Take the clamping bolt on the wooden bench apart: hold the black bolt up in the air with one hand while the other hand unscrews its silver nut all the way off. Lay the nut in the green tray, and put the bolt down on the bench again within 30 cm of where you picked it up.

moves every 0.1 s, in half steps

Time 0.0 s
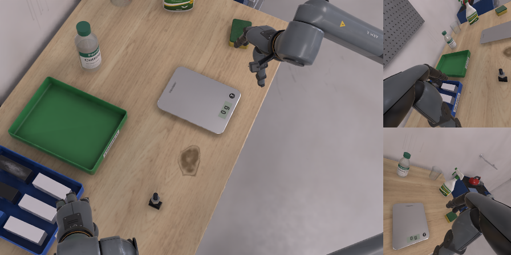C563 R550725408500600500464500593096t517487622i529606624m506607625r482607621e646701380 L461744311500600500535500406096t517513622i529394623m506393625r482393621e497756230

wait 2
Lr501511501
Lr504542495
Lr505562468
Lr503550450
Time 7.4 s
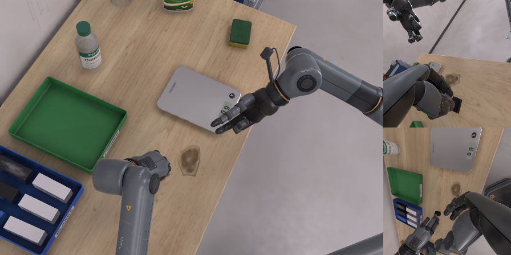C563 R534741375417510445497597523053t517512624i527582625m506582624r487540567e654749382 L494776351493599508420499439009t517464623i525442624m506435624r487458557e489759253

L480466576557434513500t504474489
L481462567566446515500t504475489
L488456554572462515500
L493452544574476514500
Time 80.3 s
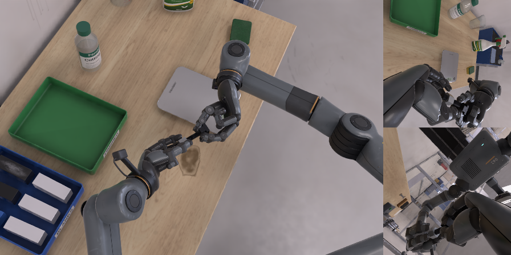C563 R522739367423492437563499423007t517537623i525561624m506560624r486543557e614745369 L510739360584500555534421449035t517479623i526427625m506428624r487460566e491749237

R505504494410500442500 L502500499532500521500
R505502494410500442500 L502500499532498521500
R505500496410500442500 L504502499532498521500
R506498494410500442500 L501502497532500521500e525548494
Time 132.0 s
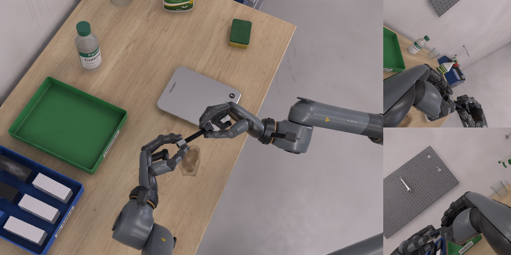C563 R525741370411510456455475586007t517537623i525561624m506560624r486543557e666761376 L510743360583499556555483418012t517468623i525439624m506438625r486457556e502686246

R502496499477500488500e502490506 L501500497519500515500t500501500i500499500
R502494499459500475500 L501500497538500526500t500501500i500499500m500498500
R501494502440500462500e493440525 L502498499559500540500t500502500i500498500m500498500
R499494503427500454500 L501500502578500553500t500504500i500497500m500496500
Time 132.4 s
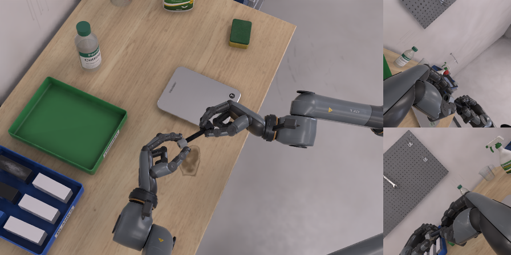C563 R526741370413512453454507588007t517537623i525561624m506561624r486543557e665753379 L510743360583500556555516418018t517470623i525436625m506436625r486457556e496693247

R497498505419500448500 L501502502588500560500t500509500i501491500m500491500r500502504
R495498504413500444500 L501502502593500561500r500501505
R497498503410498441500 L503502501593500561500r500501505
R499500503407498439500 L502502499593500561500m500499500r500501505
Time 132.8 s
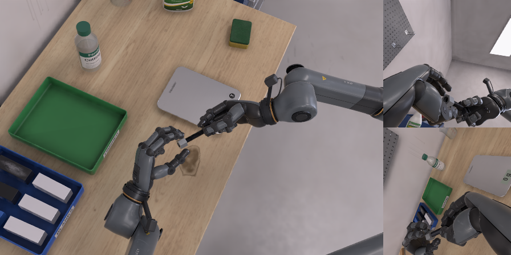C563 R525741371418515444472574561007t517537623i525561624m506561624r486543557e657743383 L510743361583500556531583453035t517479623i526428625m506427625r487458561e485717252

R497500503408500441500 L503500501590500559500r500501505
R497502503408500441500 L503500501591502561500r500501504e487586550
R499504503408500441500e419488490 L501500502591502561500
R499506503408500441500 L501498504591500561500
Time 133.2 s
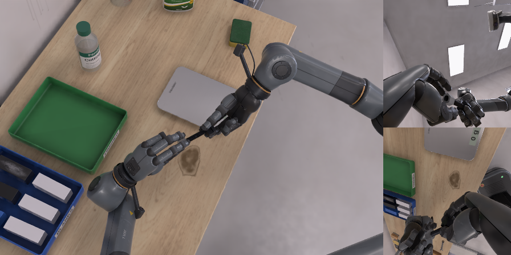C563 R525742372424509435513599499007t517537623i525561624m506561624r486543557e641739382 L510743361583500556489598517036t517479623i526427625m506427625r487460566e481735262

R500506500407500439500 L503498503591500561500
R499510498407500439500 L503500501591500561500
R499506496408500441500e426512465 L501496502589500562500
R501508496408500441500 L501496502589500562500
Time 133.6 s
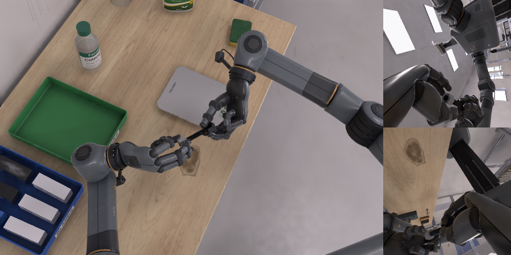C563 R525742372426499433548570446007t517537623i525561624m506561624r486543557e624740376 L511743362583499556456560567036t517479623i526427625m506427625r487460566e481741272

R503506495410500441500 L500496500591500561500e497474511
R502506493408500441500 L500496500591500561500
R502506493407502439500 L502496499590500564500
R504504492407500439500e529580487 L502496499589500562500
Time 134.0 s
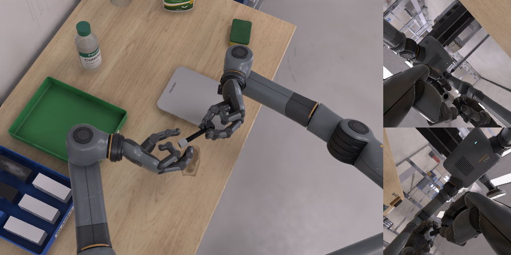C563 R525743371422488439562486423007t517537623i525561624m506561624r486543557e616750369 L510743362583499556446473580036t517479623i526427625m506427625r487460566e481735271

R506502492408500441500 L502496499591500561500
R506500494408500443500 L501498497589500562500
R506498494408502441500 L501498497583500557500
R506496492410502441500 L503496495574500548500e532390429
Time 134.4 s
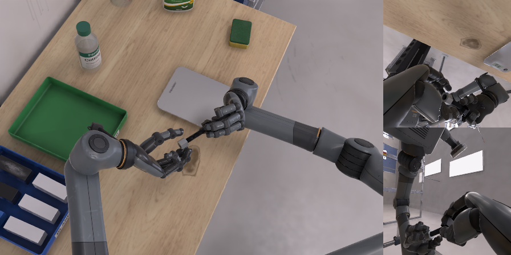C563 R526743370417486447544425451007t517537623i525561624m506561624r486543557e630770365 L510743362583500556469417546036t517479623i526427625m506427625r487460566e482723258

R505496494407502439500 L503498497563500541500
R505494496408502441500t502523490 L506500500554500537500e566346471
R505494496408502441500 L504502501558498538500
R504494499408502441500 L496500499566496542500
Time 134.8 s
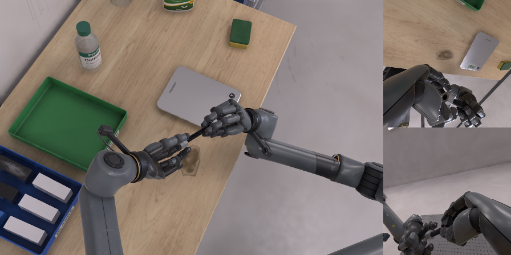C563 R526742370411493455496403522007t516537623i525560624m506561624r486543557e648786356 L512743361584500554503400496036t517479623i526427625m506427625r487460566e494694249

R503498495436502457500 L492500496550496532500
R500498494473502481500 L494500495521496514500
R497500499
hold
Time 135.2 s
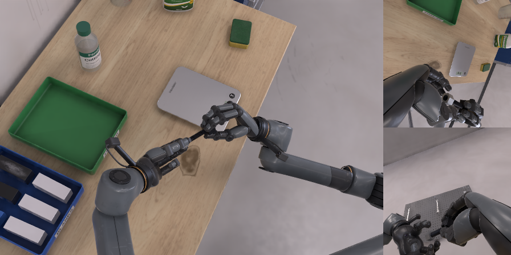C563 R526742370410498457479416549007t516537623i525560624m506561624r486543557e654790352 L511743361583501555518405474036t517479623i526427625m506427625r487460566e499690245

hold
hold
R501498497503502503500 L501498497499500498500t500497500i500504500m500505499
R501498497506502505500t505523490 L500500500497500497500t500491500i499509500m500510499
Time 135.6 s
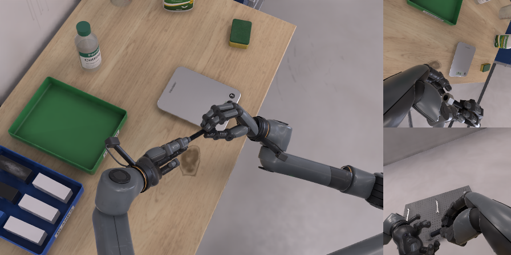C563 R527742370409497458480415549007t516537623i525560624m506561624r486543557e653790351 L511743361583500556517405475034t517479623i526428625m506428625r487460566e499690245

R500500500508502504500 L498500501494500495500t500489500i499512500m500512500
R501500502508500504500 L498500501494500495500t500491500i500505500m500504500
R502498499508500506500 L501500502494500495500t500497500i500504500m500504500
R502498499508500506500 L502500499494500495500t500497499i500503499m500503499
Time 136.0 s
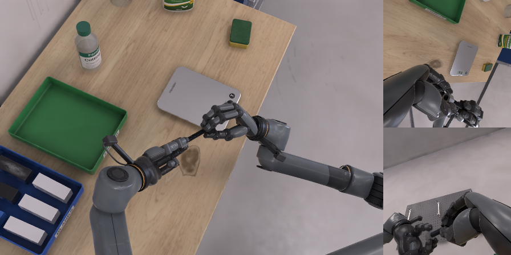C563 R527742370409497458483412544007t517537623i525560624m506560624r486543557e653790352 L510743361583500556514403479016t517470624i525437625m506437625r487460566e498691246

R500500500506500505500 L502500499494500495500t501486495i499509497m500509496r500500498
R500500500511500507500 L500498500492500494500t503475490i499512495m500512494r500500497
R500500500532500521500 L500498500476502483500t503475490i499512496m500512494
R501502502556498537500 L501500502457502472500t503475490i499513496m500514494r500500497
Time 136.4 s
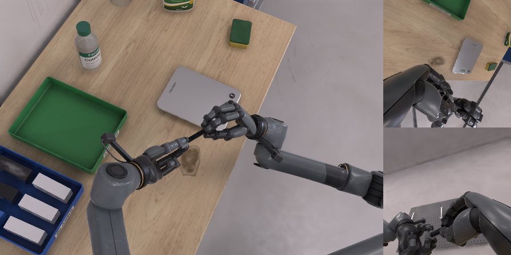C563 R527742370410495458491406533007t517537623i525560624m506560624r486543557e650789353 L511742361583499555507401488012t517468623i525440624m506439624r487460564e496692248

R497506503574498548500 L499502503450502468500t503475490r500500497
R495506504582500554500 L496500501452500469500t503477491i499512496m500513494
R496504501585500557500 L495498497452500467500t503479492i499510496m500512495r500500497e443642524
R496502501587498556500 L497498497444500461500t503482494i499509497m500510496
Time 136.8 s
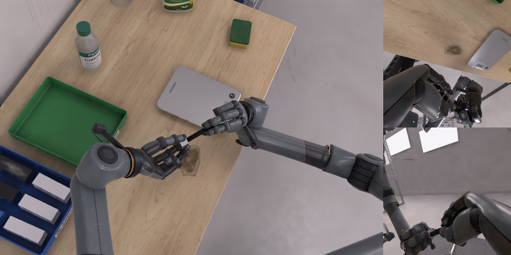C563 R526743370413486452528407476007t517537623i525560624m506560624r486543557e636778362 L510743361583499556483404524012t517468623i525440624m506439624r487459560e485713252

R497502505592498559500 L500500500429502453500t502484495i499507498m500509497r500499497
R501502510597500561500 L501500502415502443500t502486496
R501500510598500563500 L501500502406502435500t502487496i500506498
R500496506598498563500 L502498499404502434500t502488496m500508496r500499499
